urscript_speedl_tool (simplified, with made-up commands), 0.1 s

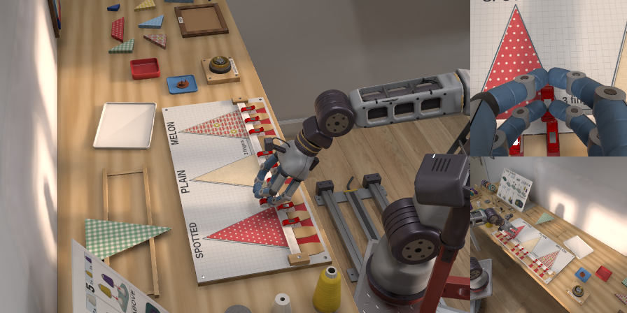R 74 993 1009, -54 84 -9, -18 -1 98, 0, tips 18 -6 146, 18 6 146, -18 7 147, -18 -10 147. Base. Camera 1074, 0 66 75, 100 -1 0

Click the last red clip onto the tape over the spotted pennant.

speedl(in_tool([-0.129, -0.183, -0.081, 0.04, -0.03, -0.03]), a=5)
rq_move(255)
set_thumb([0.000, 0.000, 0.000])
set_index([0.000, 0.000, 0.000])
set_middle([0.000, 0.000, 0.000])
set_ring([0.000, 0.000, 0.000])
set_base([0.000, 0.000, 0.00])
